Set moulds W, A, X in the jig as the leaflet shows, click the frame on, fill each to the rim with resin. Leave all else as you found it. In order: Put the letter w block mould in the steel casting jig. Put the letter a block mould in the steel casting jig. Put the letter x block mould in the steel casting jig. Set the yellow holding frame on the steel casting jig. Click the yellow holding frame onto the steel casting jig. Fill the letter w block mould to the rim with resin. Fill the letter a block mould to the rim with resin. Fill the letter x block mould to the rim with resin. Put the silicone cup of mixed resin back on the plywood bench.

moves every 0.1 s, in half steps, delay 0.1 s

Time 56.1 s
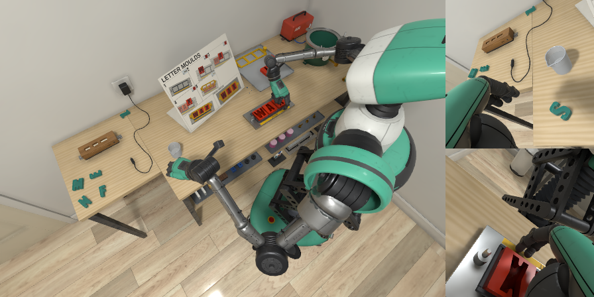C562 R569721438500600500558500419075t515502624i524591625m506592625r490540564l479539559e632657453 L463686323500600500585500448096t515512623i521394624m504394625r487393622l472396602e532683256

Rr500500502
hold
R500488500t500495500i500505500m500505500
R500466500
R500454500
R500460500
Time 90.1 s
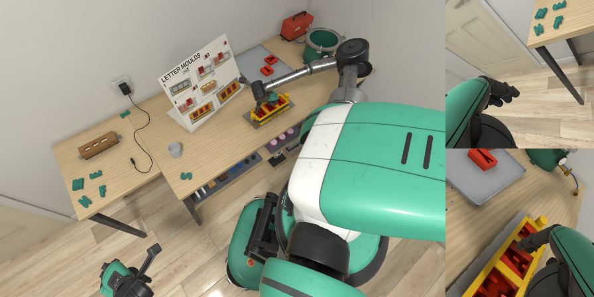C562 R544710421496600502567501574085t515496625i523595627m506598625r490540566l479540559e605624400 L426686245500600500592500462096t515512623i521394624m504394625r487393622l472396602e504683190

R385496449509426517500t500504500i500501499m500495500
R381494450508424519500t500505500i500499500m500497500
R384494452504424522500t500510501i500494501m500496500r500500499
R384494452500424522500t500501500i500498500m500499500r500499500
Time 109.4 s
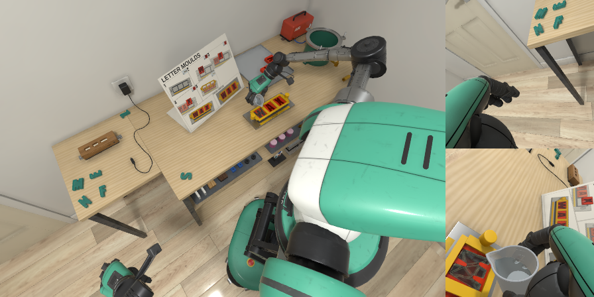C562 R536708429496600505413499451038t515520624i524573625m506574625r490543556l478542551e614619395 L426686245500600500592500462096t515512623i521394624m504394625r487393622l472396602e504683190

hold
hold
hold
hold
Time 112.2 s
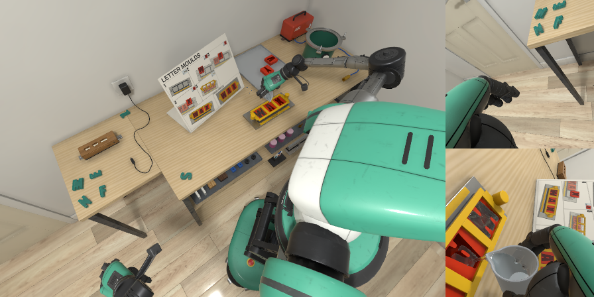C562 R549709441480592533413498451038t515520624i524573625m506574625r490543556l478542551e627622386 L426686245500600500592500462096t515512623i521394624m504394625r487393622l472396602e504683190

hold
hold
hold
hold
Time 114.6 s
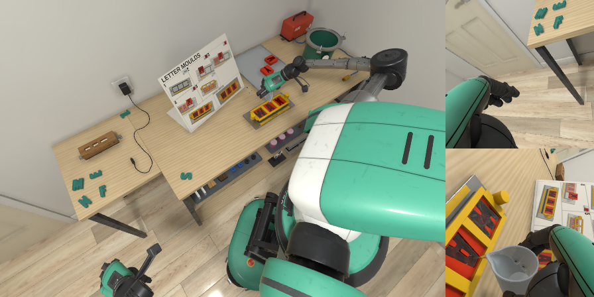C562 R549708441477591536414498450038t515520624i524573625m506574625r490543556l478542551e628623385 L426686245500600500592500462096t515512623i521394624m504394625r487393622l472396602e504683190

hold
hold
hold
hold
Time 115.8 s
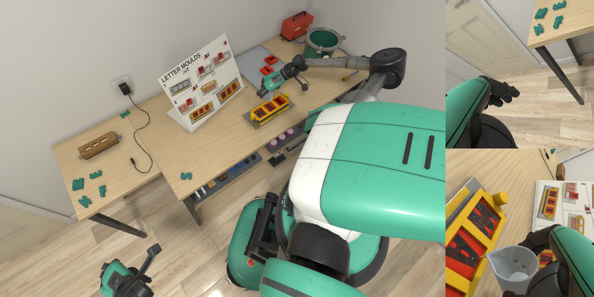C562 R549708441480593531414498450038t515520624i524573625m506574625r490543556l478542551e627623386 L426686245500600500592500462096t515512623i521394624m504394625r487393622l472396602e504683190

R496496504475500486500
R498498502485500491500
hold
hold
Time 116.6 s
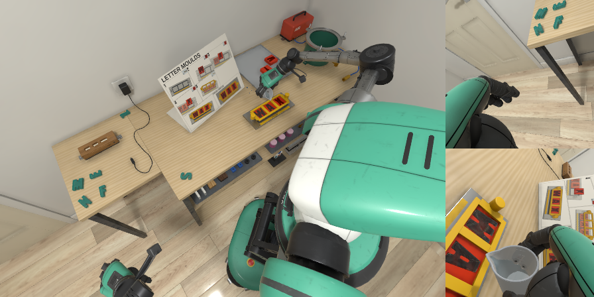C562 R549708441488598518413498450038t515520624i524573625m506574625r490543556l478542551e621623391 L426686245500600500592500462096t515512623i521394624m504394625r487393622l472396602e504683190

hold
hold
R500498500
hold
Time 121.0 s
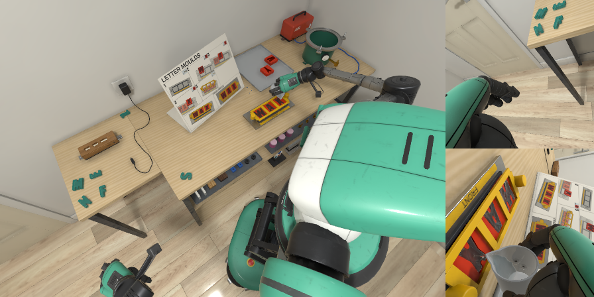C562 R565709447468578553414498450038t515520624i524573625m506574625r490543556l478542551e640636371 L426686245500600500592500462096t515512623i521394624m504394625r487393622l472396602e504683190

hold
hold
hold
hold
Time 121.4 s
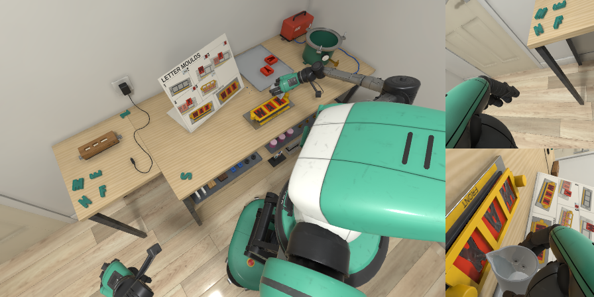C562 R565709447468578553414498450038t515520624i524573625m506574625r490543556l478542551e640636371 L426686245500600500592500462096t515512623i521394624m504394625r487393622l472396602e504683190

hold
hold
hold
hold
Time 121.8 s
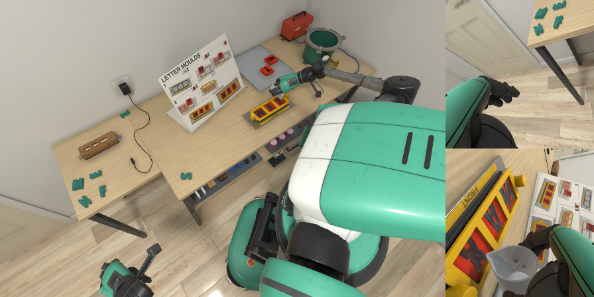C562 R565709447468578553414498450038t515520624i524573625m506574625r490543556l478542551e640636371 L426686245500600500592500462096t515512623i521394624m504394625r487393622l472396602e504683190

hold
hold
R498494504487500493500
R495490506477498486500
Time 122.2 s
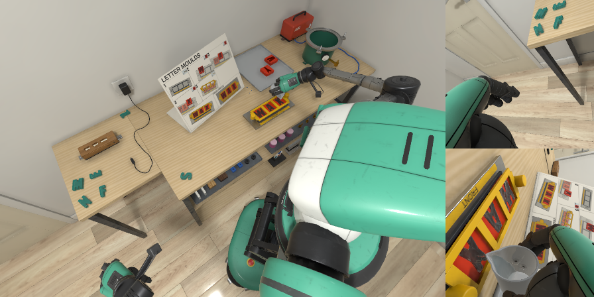C562 R565709447468579553414498450038t515520624i524573625m506574625r490543556l478542551e640636371 L426686245500600500592500462096t515512623i521394624m504394625r487393622l472396602e504683190

R493490509472498482500
R495494506475500486500
R498496502485500491500
R500498500494500497500
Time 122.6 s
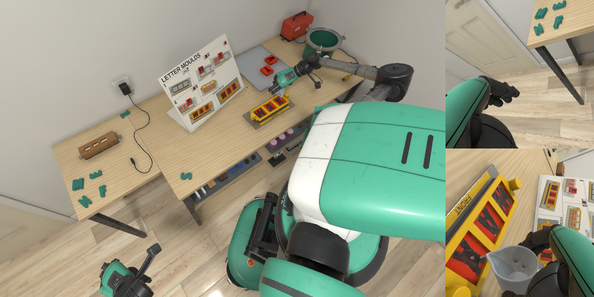C562 R564708447476590537414498449038t515520624i524573625m506574625r490543556l478542551e635631379 L426686245500600500592500462096t515512623i521394624m504394625r487393622l472396602e504683190

hold
hold
hold
hold
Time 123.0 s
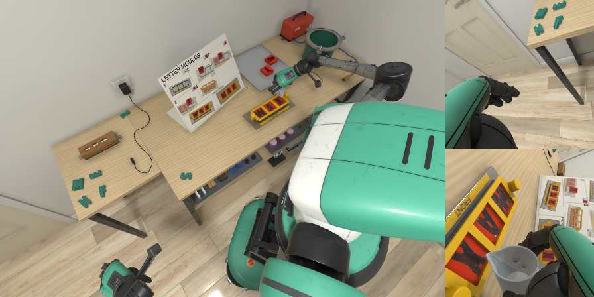C562 R564708447477590536414498449038t515520624i524573625m506574625r490543556l478542551e634630380 L426686245500600500592500462096t515512623i521394624m504394625r487393622l472396602e504683190

hold
hold
hold
hold
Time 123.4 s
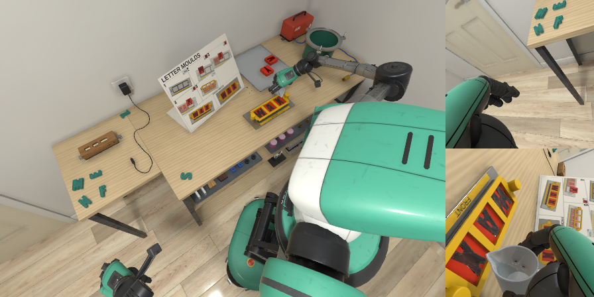C562 R564708447477590536414499449038t515520624i524573625m506574625r490543556l478542551e634630380 L426686245500600500592500462096t515512623i521394624m504394625r487393622l472396602e504683190

hold
hold
hold
hold
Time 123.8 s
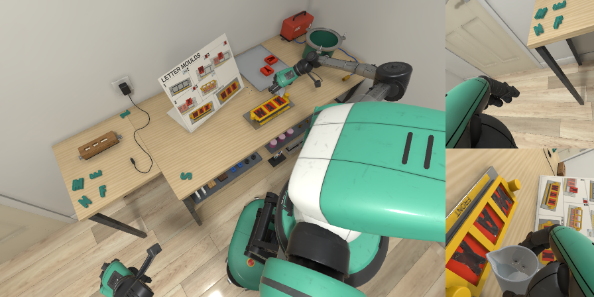C562 R564708447477590536414499449038t515520624i524573625m506574625r490543556l478542551e634630380 L426686245500600500592500462096t515512623i521394624m504394625r487393622l472396602e504683190

hold
hold
hold
hold
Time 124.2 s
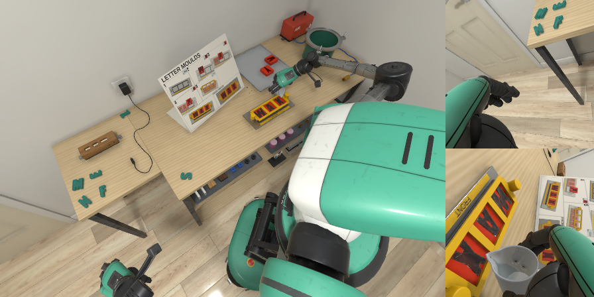C562 R564708447477590536414499449038t515520624i524573625m506574625r490543556l478542551e634630380 L426686245500600500592500462096t515512623i521394624m504394625r487393622l472396602e504683190

hold
hold
hold
hold
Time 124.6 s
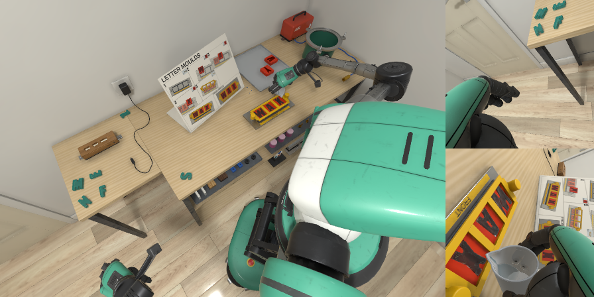C562 R564708447477590536414499449038t515520624i524573625m506574625r490543556l478542551e634630380 L426686245500600500592500462096t515512623i521394624m504394625r487393622l472396602e504683190

hold
hold
hold
hold
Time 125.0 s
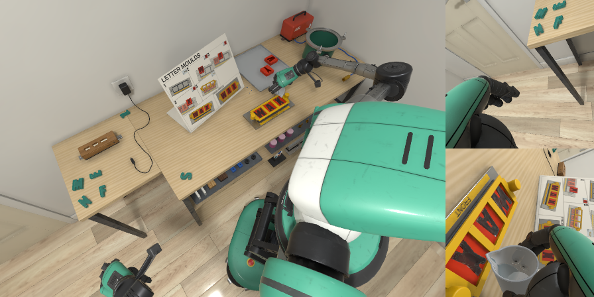C562 R564708447477590536414499449038t515520624i524573625m506574625r490543556l478542551e634630380 L426686245500600500592500462096t515512623i521394624m504394625r487393622l472396602e504683190

hold
R500498500498500498500
R500496502487500491500
R498492504475500484500
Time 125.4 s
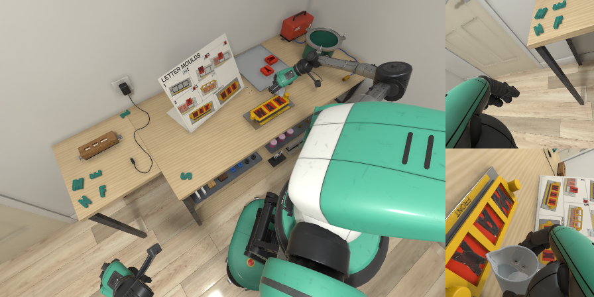C562 R564708447478591535414499449038t515520624i524573625m506574625r490543556l478542551e634630380 L426686245500600500592500462096t515512623i521394624m504394625r487393622l472396602e504683190

R497490508460500477500
R495492510451500472500
R495494510445500470500
R493494507447500470500
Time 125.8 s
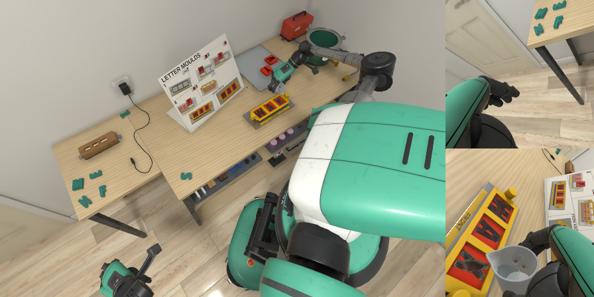C562 R564706448494599508414499449038t515520624i524573625m506574625r490543556l478542551e624629389 L426686245500600500592500462096t515512623i521394624m504394625r487393622l472396602e504683190

R486478497464502479500
R473464486483502489500
R445468463492506497500
R413484443492510499500
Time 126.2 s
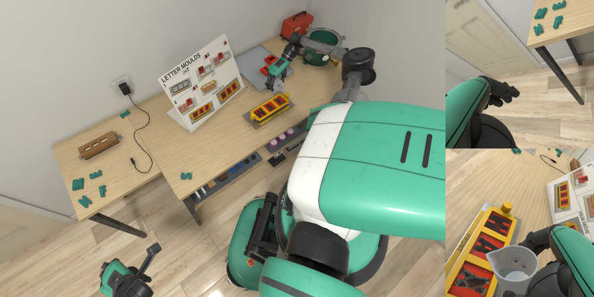C562 R561702446506599486413498451038t515520624i524573625m506574625r490543556l478542551e612630397 L426686245500600500592500462096t515512623i521394624m504394625r487393622l472396602e504683190

R394498435490512497500
R390504433490512497500
R390506433490512497500
R390506431490514499500
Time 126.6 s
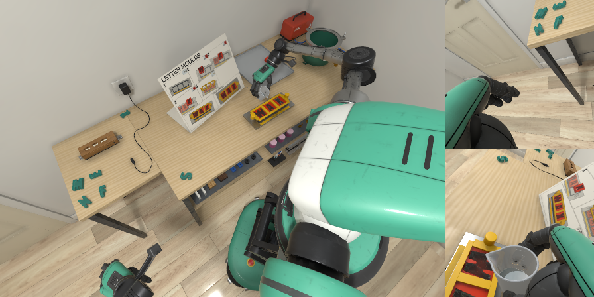C562 R540701432507598479409497458038t515520624i524573625m506574625r490543556l478542551e611630397 L426686245500600500592500462096t515512623i521394624m504394625r487393622l472396602e504683190

R392506431488514499500
R392506431488512499500
R392506433490512499500
R390506433490512499500
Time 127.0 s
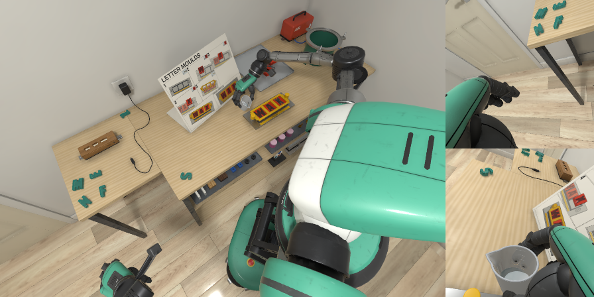C562 R519703418507595471406496466038t515520624i524573625m506574625r490543556l478542551e605632400 L426686245500600500592500462096t515512623i521394624m504394625r487393622l472396602e504683190

R390506433490514499500
R392506431490512499500
R392506433490512499500
R392506433490512499500
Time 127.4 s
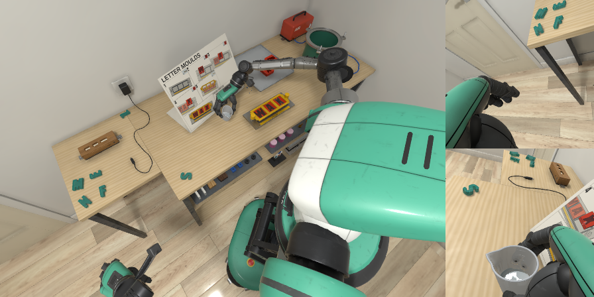C562 R497704403506593463403496474038t515520624i524573625m506574625r490543556l478542551e594635404 L426686245500600500592500462096t515512623i521394624m504394625r487393622l472396602e504683190

R392506433490514499500e424516506
R392506433490514497500e418510503
R392504433490514499500e412510499
R392506433490512499500
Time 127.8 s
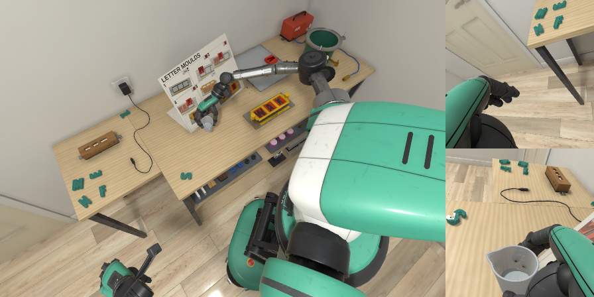C562 R475705389504589455401497483038t515520624i524573625m506574625r490543556l478542551e578638405 L426686245500600500592500462096t515512623i521394624m504394625r487393622l472396602e504683190

R392506433490512499500
R392508433490514499500
R392514433490514499500
R398524438492512499500e404520462
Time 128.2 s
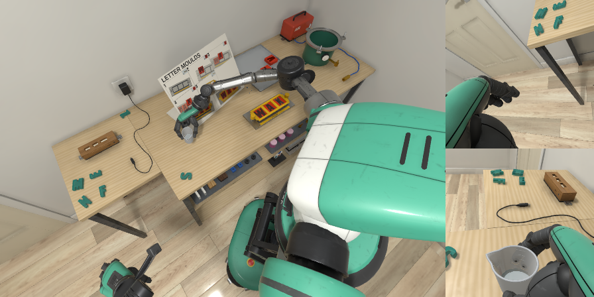C562 R453706375502585448400497492038t515520624i524573625m506574625r490543556l478542551e559642402 L426686245500600500592500462096t515512623i521394624m504394625r487393622l472396602e503683190

R426542454494510499500e423524462
R456556474
R483554489498504500500
R494540499
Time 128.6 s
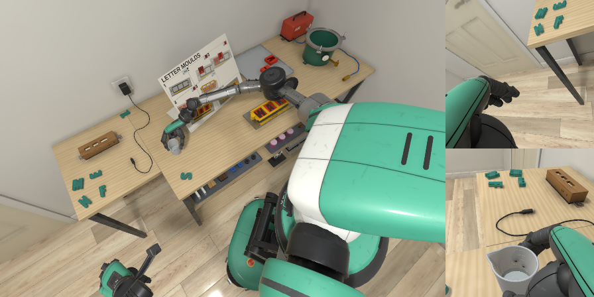C562 R440715365500583444400499497038t515520624i524573625m506574625r490543556l478542551e544647395 L426687245500600500592500462096t515512623i521394624m504394625r487393622l472396602e504683190

R500522504
hold
hold
hold
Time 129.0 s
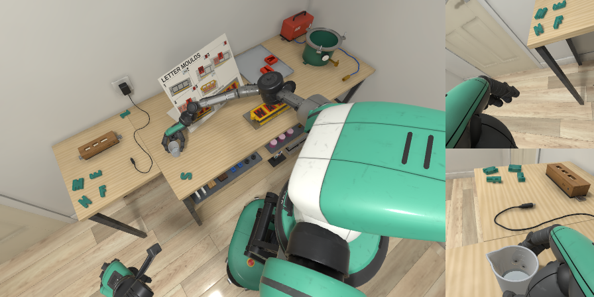C562 R439719366500583444400498498038t515520624i524573625m506574625r490543556l478542551e542651393 L426686245500600500592500462096t515512623i521394624m504394625r487393622l472396602e504683190

hold
R500502500502500502500
R502504500
R502508500
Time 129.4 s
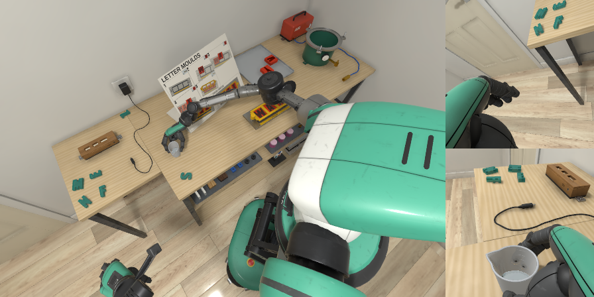C562 R439719366499583444400498498038t515520624i524573625m506574625r490543556l478542551e542651393 L426686245500600500592500462096t515512623i521394624m504394625r487393622l472396602e504683190

R502508500
R500510500
R500508500
R500506500
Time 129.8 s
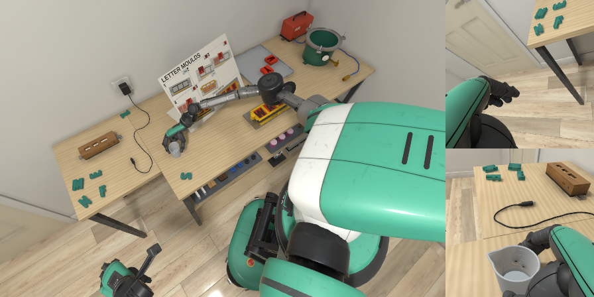C562 R439721366499583445400497498038t516521624i524573625m506574625r490543556l478542551e542652393 L426686245500600500592500462096t515512623i521394624m504394625r487393622l472396602e504683190

R500498498
hold
hold
hold
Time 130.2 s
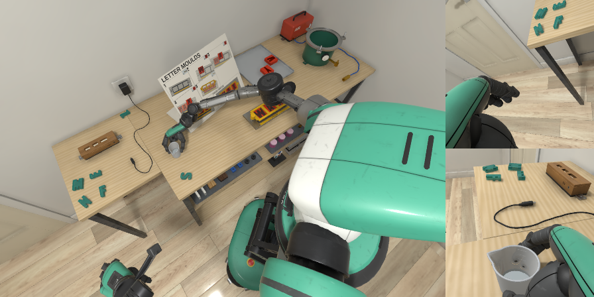C562 R439721366499583445400498498038t516521623i524573625m506574625r490543556l478542551e542652392 L426686245500600500592500462096t515512623i521394624m504394625r487393622l472396602e504683190

hold
hold
Rt500506500i500497500m500497500
Rt500501500i500499500m500499500
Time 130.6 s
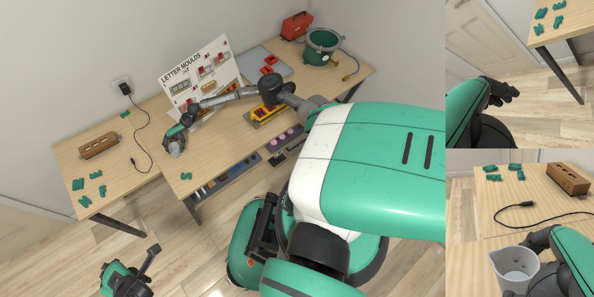C562 R439721366499583445400498498038t516521624i524573625m506574625r490543556l478542551e542652392 L426686245500600500592500462096t515512623i521394624m504394625r487393622l472396602e504683190

Rt500499500i500501500m500501500
Rt500499500i500502500m500502500
Rt500498500i500502500m500503500
Rt500498500i500503500m500503500
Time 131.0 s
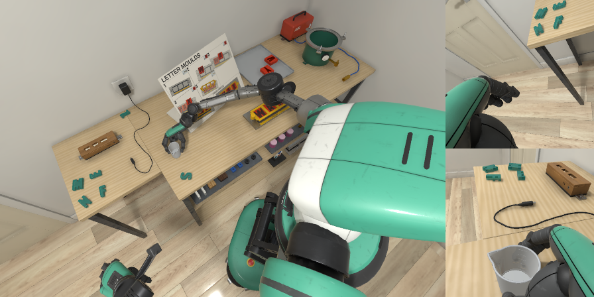C562 R439721366499583445400498498042t516518624i524575625m506576625r490543556l478542551e542652392 L426686245500600500592500462096t515512623i521394624m504394625r487393622l472396602e504683190

Rt500491500i500508500m500507500r500499502l500499501
Rt500487500i500513500m500512500r500498506l501498505
Rr500499504l500499503
Rr501497504l501499506
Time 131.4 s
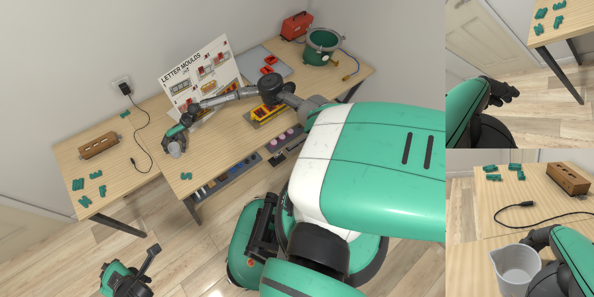C562 R439721366499583445400498498062t515509624i524585625m507586625r490542559l478540554e542652392 L426686245500600500592500462096t515512623i521394624m504394625r487393622l472396602e504683190

Rr501498504
Rl501499504
Rr500500502
Rr499500502
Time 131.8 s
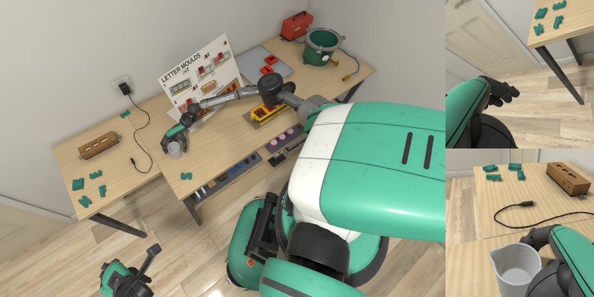C562 R439721366499583445400498498070t515504624i524589625m507589625r491539564l479539559e542652392 L426686245500600500592500462096t515512623i521394624m504394625r487393622l472396602e504683190

R502492504t500497500i500503500m500503500
R501478514r500501501
R500458524r500501501
R501436532
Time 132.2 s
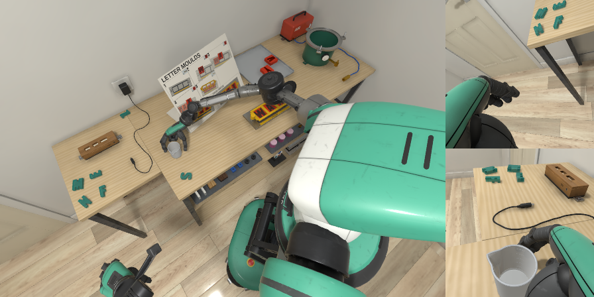C562 R439718367499583445400497498074t515502624i524592625m507592625r490540565l479539559e543651393 L426686245500600500592500462096t515512623i521394624m504394625r487393622l472396602e504683190

R503426530
R502428520
R501444510
R498460502e502476506
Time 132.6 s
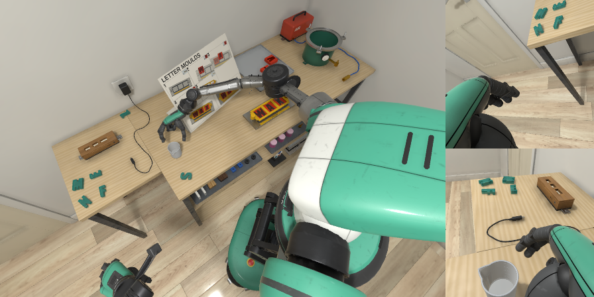C562 R440705372499583445400497498075t515502624i524592625m507592625r490540566l479539559e545645396 L426686245500600500592500462096t515512623i521394624m504394625r487393622l472396602e504683190

R500476500
hold
hold
hold
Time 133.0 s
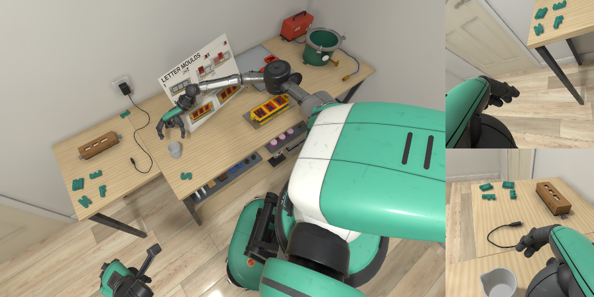C562 R440700373499583445400498498075t515502624i524592625m507592625r490540566l479539559e546642397 L426686245500600500592500462096t515512623i521394624m504394625r487393622l472396602e504683190

hold
hold
hold
hold
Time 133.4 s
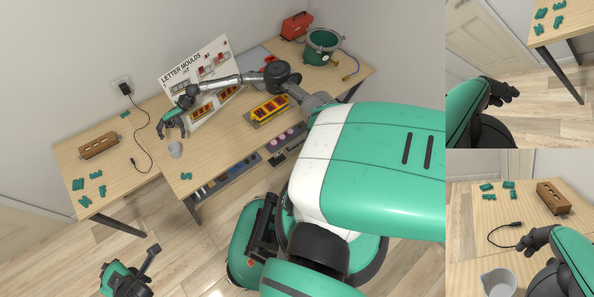C562 R440701373499583445400498498075t515502624i524592625m507592625r490540566l479539559e546642397 L426686245500600500592500462096t515512623i521394624m504394625r487393622l472396602e504683190

hold
hold
hold
hold
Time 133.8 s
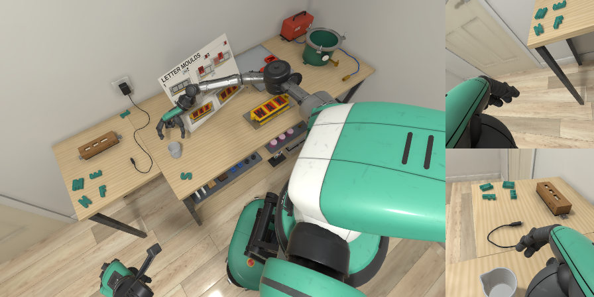C562 R440701373499583445400498498075t515502624i524592625m507592625r490540566l479539559e546642397 L426686245500600500592500462096t515512623i521394624m504394625r487393622l472396602e504683190

hold
hold
hold
hold
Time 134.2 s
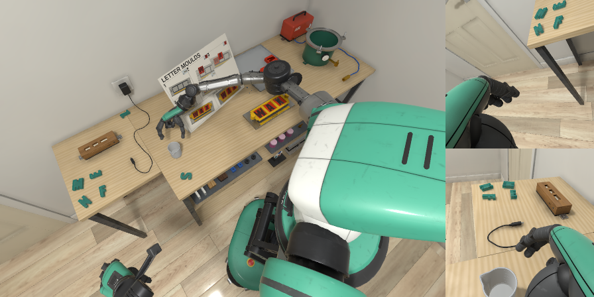C562 R440701373499583445400498498075t515502624i524592625m507592625r490540566l479539559e546642397 L426686245500600500592500462096t515512623i521394624m504394625r487393622l472396602e504683190

done
